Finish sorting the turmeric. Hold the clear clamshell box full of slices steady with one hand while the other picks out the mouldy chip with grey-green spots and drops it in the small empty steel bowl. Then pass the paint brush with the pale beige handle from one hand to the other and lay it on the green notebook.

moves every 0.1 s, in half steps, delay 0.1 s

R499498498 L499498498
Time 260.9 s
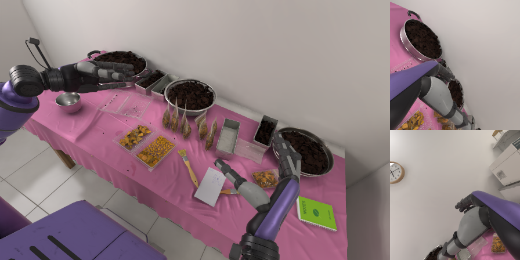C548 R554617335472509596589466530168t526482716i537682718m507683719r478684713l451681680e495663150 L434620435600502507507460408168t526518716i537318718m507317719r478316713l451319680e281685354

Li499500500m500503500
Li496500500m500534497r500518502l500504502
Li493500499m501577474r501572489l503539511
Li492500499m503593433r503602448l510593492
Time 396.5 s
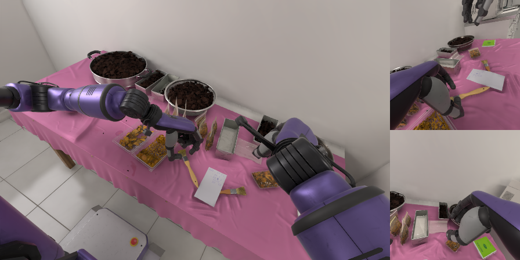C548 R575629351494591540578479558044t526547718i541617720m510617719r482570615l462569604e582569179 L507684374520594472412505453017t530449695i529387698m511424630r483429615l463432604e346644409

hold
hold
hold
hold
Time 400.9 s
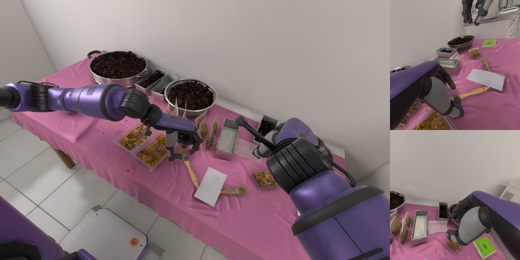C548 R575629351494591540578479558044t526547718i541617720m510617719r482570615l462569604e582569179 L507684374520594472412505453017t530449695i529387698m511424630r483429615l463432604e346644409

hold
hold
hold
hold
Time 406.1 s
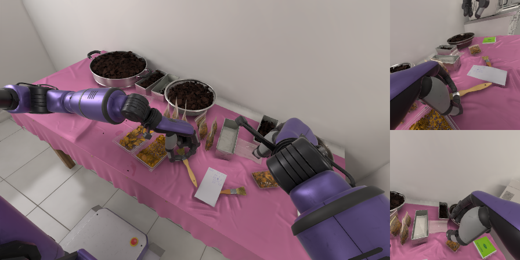C548 R575629351494591540578479558044t526547718i541617720m510617719r482570615l462569604e582569179 L506690376520594472411505454005t529442696i531401698m511421609r483425598l461427589e343646408

L512432508500498500500t501491497i501508496e525468516
L525428514500496500500t501490497i501509496e537464512
R496500500 L539432519500492500500t502489496i502510496e548466507
R493502503499500498500 L552436525501490497500e556468500
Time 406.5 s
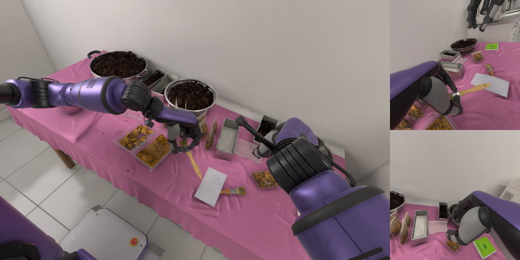C548 R575629351494591540578479558044t526547718i541617720m510617719r482570615l462569604e582569179 L510675379522593472413506451005t529442697i531401698m511421609r482424598l461426589e347641411

R488504509497500497500 L561444530500488496500e558470495
R482504513497500497500 L567444535502486495500
R477506517495502498500 L567444536502484493500
R476508520494502496500 L569444536503484492500
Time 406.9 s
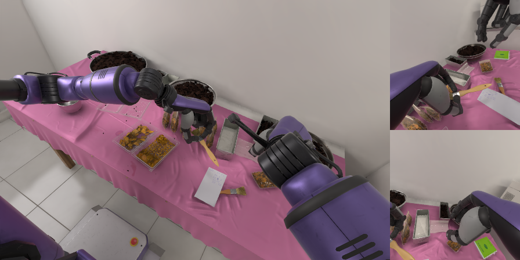C548 R572631354496592538578479558044t526547718i541617720m510617719r482570615l462569604e583567184 L525663387526593474418507443005t529442696i531401699m511421609r482424598l461426589e360633411

R474508521494500496500 L562450532503484492500
R474508521494500496500 L549458526503486492500
R474508521493500494500 L534470517503490492500
R472508521493500494500 L521482509504492494500
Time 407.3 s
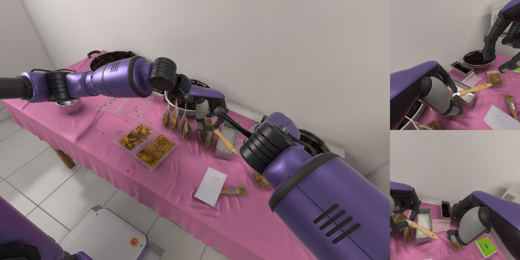C548 R567633359500594535579479558044t526547718i541617720m510617719r482570615l462569604e587562196 L538653394531592476423509436005t529442696i531401699m511421609r482424598l461426589e372626408

R472508521492502497500 L508492505
R472508521492502497500
R474506521494500496500 Lt501491497i501509496
R479506517496500495500 Lt501494498i501506497
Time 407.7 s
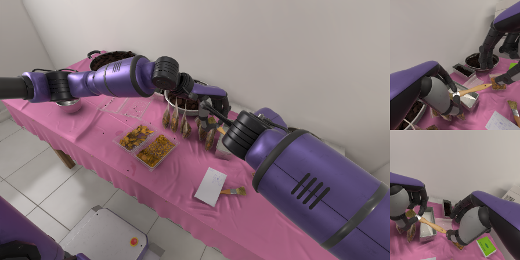C548 R562635364503595530579479558044t526547718i541617720m510617719r482570615l462569604e590556211 L540652395533592478425511434005t529442697i531401699m511421609r482424598l461426589e374625407

R485504510 L499500496501500497500t501495498i501505498m500500501
R490502506497498499500 Lr500500501l501501501
hold
Lm500500501
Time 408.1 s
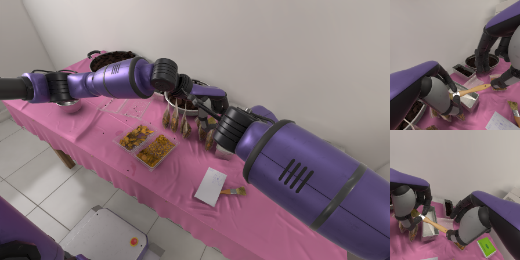C548 R559637366505596527578479559044t526547718i541617720m510617719r482570615l462569604e591554219 L540652395534592478426512434005t529442697i531401699m511421610r482425598l461427589e374627407

hold
hold
hold
hold
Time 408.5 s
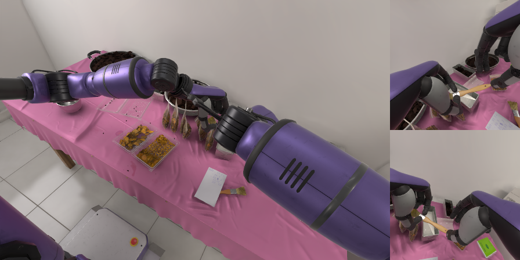C548 R559636366505596527578479559044t526547718i541617720m510617719r482570615l462569604e591554219 L540652395534592478426512434005t529442697i531401699m511421611r482425599l461427589e373627407

hold
hold
hold
hold
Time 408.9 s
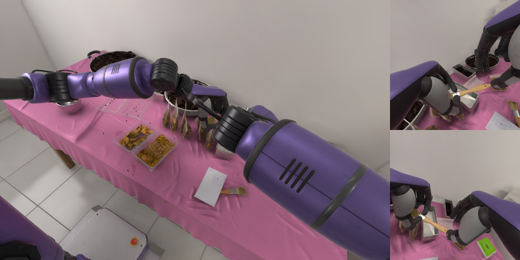C548 R559636366505596527578479559044t526547718i541617720m510617719r482570615l462569604e591554219 L540652395534592478426512434005t529442697i531401699m511421611r482425599l461427589e374627407

hold
hold
hold
hold
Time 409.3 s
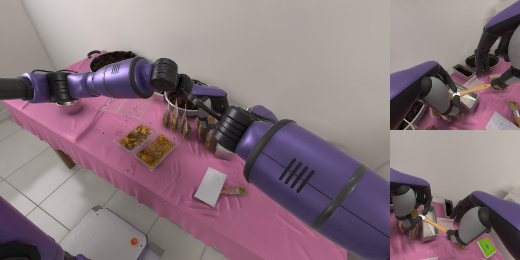C548 R559636366505596527578479559044t526547718i541617720m510617719r482570615l462569604e591554219 L540652395534592478426512434005t529442697i531401699m511421611r482425599l461427589e374627407

hold
hold
hold
hold
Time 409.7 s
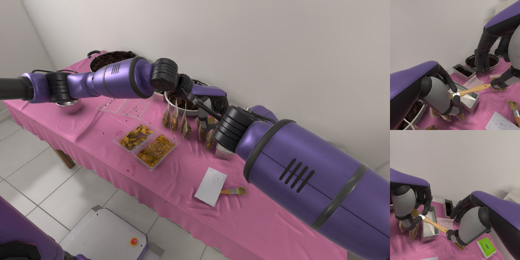C548 R559636366505596527578479559044t526547718i541617720m510617719r482570615l462569604e591554219 L540652395534592478426512434005t529442697i531401699m511421611r482425599l461427589e374627407

hold
hold
hold
hold
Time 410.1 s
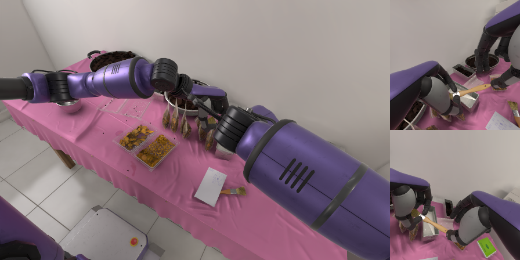C548 R559636366505596527578479559044t526547718i541617720m510617719r482570615l462569604e591554219 L540652395534592478426512434005t529442697i531401699m511421611r482425599l461427589e374627407

hold
hold
hold
hold
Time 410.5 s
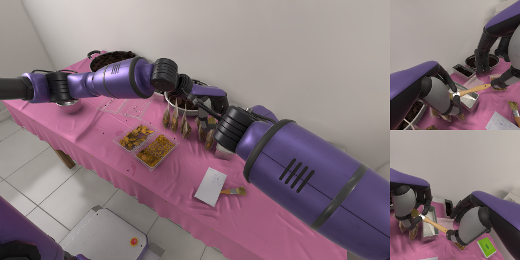C548 R559636366505596527578479559044t526547718i541617720m510617719r482570615l462569604e591554219 L540652395534592478426512434005t529442697i531401699m511421611r482425599l461427589e374627407

hold
hold
R496502500
R495510504503500501500
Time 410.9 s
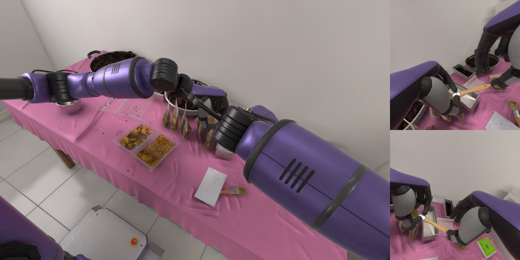C548 R559636366505596527578479559044t526547718i541617720m510617719r482570615l462569604e591554219 L540652395534592478426512434005t529442697i531401699m511421611r482425599l461427589e374627407

R493520509503500503500
R491528510504500505500 L499498498
R488534513506500504500
R487538516508500503500e502510540
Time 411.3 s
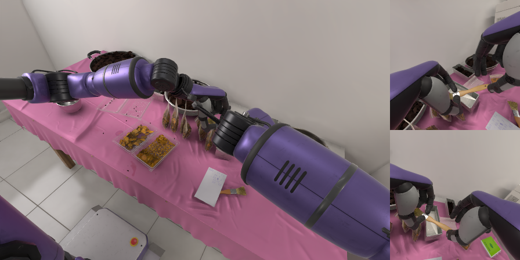C548 R557642369503596529579480558044t526547718i541617720m510617719r482570615l462569604e591556221 L540652395534592478426512434005t529442697i531401699m511421611r482425599l461427589e373627407

R489536515508500503500 Le505492502
R492530512
R492518507503500503500 Lt502494498i501506497
R493512505503500503500 Lt502493498
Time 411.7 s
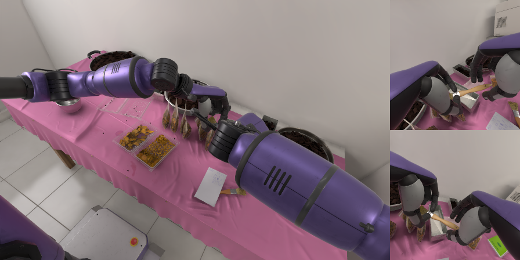C548 R555650372500594533579479558044t526547718i541617720m510617719r482570615l462569604e591558226 L540652395534592478426512434005t529442697i531401699m511421611r482425599l461427589e373626408

Lt501495498
hold
hold
Rt500505500i500494500m501496500 Li500505497
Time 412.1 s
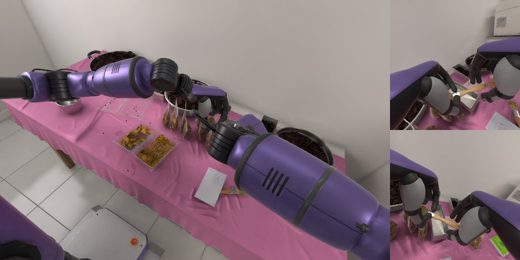C548 R555651373499594534579480557044t526547718i541617720m510617719r482570615l462569604e592559226 L540652395534592478426512434005t529442697i531401698m511421611r482425599l461427589e373626408

Ri500493500m501495500
Rt500505500i500493499m500495500
Rt500505500i500493499m500495500
Rt500505500i500494500m500495500
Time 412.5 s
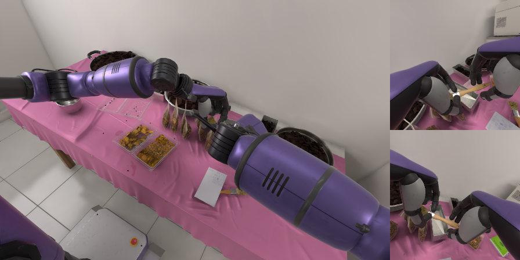C548 R555651373499594534579480557032t526552718i541610719m511611719r482570615l462569604e592559226 L540652395534592478426512434005t529443697i531401698m511421611r482425599l461427589e373626408

Rt500505500m500495500
Rt500505500i500495500m500495500
Rt500505500i500494500m500495500
Rt500505500i500494500m500495500
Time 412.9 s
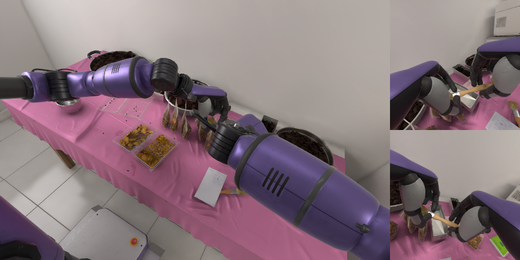C548 R555651373499594534579480557019t527559718i542603720m511605719r482570615l462569604e592559226 L540652395534592478426512434005t529443697i531401698m511421611r482425599l461427589e373626408

Rt499500500i500499500m500499500 Lt502493498i501506498
Rt500506498i499497499m500498499r500501499l501500499 Lt502492497i501507497r500500499
Rt501511497i499495498m500496498r500501495l501501495 Lt502491497m500500499
Rt501515495i499493497m499494497r500500495 Li502508496
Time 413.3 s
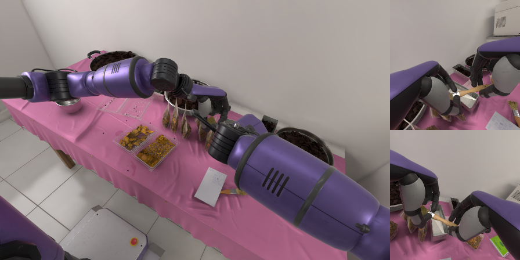C548 R555651373499594534579480557016t527560718i542602720m511603720r482570615l463569604e592559226 L540652395534592478425512434005t529442697i531401698m511421611r482425599l461427589e373626408

Rr500500495l501501496 Lt502493498i501506497l501499499
Rt501514496i498491497m499493497r500501495l501501496 Lt502494498i501505498l501499500
Rr500501495l501501496 Lt501494498m500500501l501500501
Rr500501495l501501496
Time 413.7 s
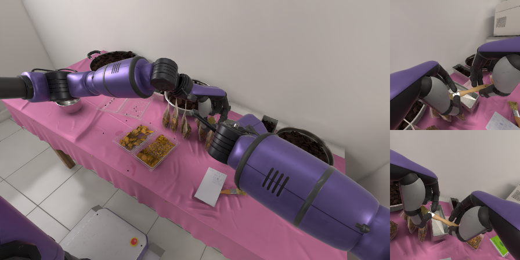C548 R555651373499594534579480557014t526561717i542601719m511602719r483571607l463570597e592559226 L540652395534592478426512434005t529442697i531401698m512421610r483425598l461427589e373626408

Rr500501495l500501496 Lt501493498i501506497l501500500
Lt501494498i500505498
Rr499501496l500501496 Ll501500500
Rr499502496l500501496
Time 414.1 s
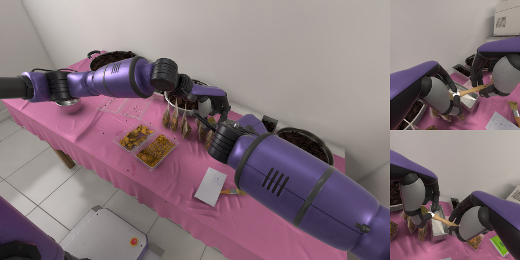C548 R555651373499594534579480557014t526561717i541601720m511602719r483572602l462572593e592559226 L540652395534592478426512434005t529442697i531401699m512421611r483425598l462427589e373626408

Li501505497
Lt501496498i501504498
Rr500503499 Lt500499499i500501499l500500501
Lt500501500i500499500l500499500
